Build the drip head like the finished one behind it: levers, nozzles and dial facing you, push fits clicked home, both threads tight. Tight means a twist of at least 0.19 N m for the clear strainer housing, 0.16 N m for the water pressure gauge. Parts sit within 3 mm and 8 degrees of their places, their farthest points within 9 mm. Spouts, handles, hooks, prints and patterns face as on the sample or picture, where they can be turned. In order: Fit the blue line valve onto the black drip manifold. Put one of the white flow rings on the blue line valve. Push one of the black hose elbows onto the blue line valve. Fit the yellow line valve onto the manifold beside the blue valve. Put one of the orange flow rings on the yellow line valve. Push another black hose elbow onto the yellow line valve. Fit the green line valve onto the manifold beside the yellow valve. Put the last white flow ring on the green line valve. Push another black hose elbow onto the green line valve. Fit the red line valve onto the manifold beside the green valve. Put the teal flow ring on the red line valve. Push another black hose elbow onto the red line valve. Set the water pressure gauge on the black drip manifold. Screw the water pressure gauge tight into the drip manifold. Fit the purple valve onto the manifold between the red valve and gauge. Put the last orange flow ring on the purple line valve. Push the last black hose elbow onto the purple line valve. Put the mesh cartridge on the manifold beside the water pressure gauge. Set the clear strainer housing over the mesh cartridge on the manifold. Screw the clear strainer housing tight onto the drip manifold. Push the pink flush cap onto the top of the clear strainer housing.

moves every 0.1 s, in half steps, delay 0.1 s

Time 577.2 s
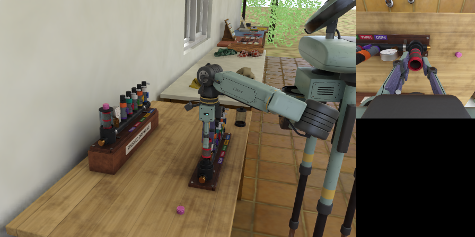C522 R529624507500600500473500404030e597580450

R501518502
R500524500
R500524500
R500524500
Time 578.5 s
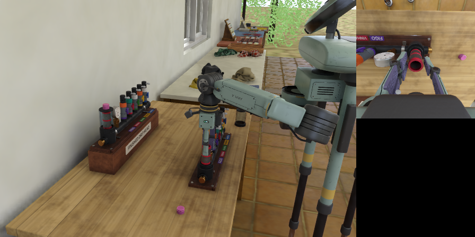C522 R529630507500600500473500404040e598581449

R509438522500498500534
R521438550500496500500
R531450576500496500500
R539468593499494498500e468462525
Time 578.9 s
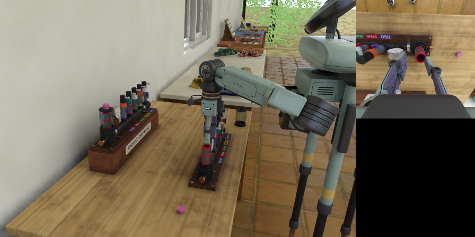C522 R532618514500600500475500403051e596573453

R543482600e446488522
R544492601502496499500e443490525
R542498602502494499500e445480533
R544502603500494500500e431486540
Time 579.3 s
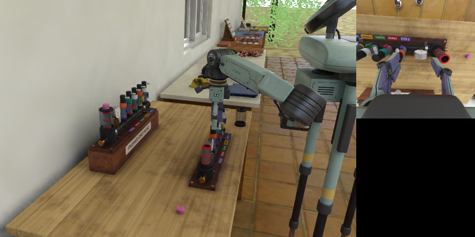C522 R541614534500600500479500402074e585569459

R544504603502494499500e414502545
R542504604502494499500e406504554
R543504606e402504568
R544502603502496499500e405504577
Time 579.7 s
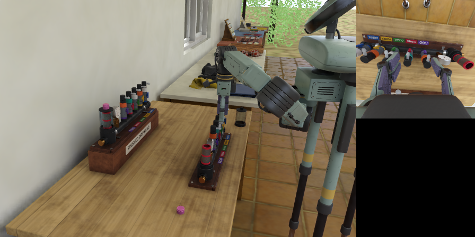C522 R549614553500600500483500402074e571568467

R544502603502496499500e409500589
R542502602502494499500e411506601
R542502604502494499500e411516613
R544504603502494499500e429506618
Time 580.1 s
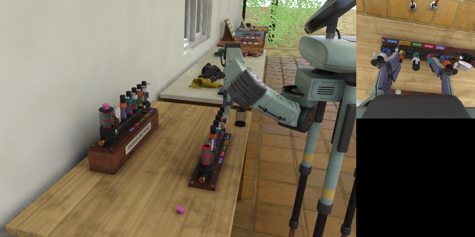C522 R560615577500600500486500401074e548569492

R544504601e442502620
R541502600502496499500e451510626
R542502604502494499500e460510629
R542504604500494500500e478498625
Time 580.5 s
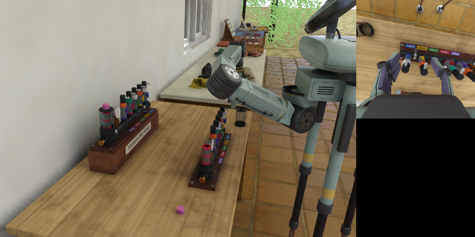C522 R568615596500600500489500401074e539569511

R544502601500496500500e486506625
R544502601502496499500e495506620
R542504602502494499500e506502616
R542510604503494501500e510516619
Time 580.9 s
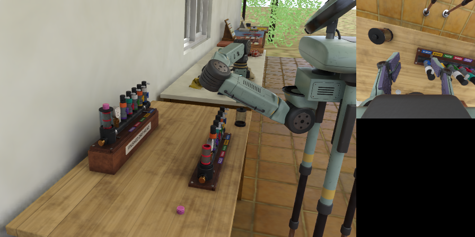C522 R577616617501600499493499400074e536570538

R541516600503496501500e513524611
R541530598502496499500e521520603
R536542589502494499500e526514586
R525552563
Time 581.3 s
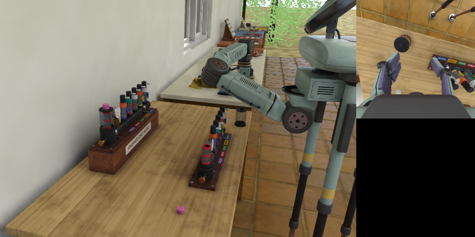C522 R586619638501600499497499400074e540573562

R512552538503498501500
R504540518503498501500
R500520506
hold
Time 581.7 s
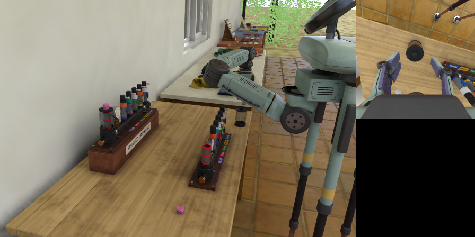C522 R590629648500600499499499400074e542577572

hold
hold
hold
R500510500
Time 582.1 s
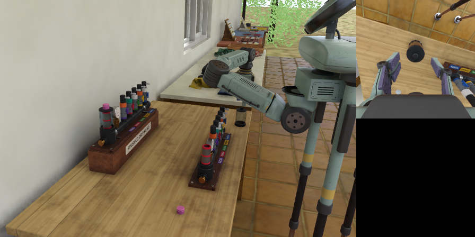C522 R590630648500600500499500400074e542577571

R500522500
R499542498
R499554498
R500556500
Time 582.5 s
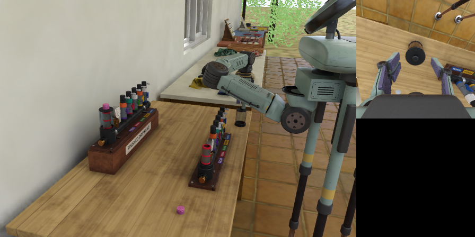C522 R590638647500600500499500400074e541580571

R500548500500500500469
R500532500
R500516500
R500506500
